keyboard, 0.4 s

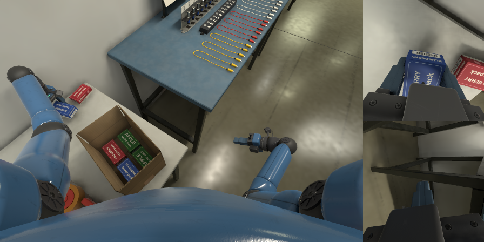R 285 807 325, -75 57 34, -52 -82 24, 0. L -601 692 447, 0 100 0, 30 0 95, 62. Base. Head 0 61. Camera 1529, 0 88 48, 100 0 0

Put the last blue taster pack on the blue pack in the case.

L> d1 r4 x16
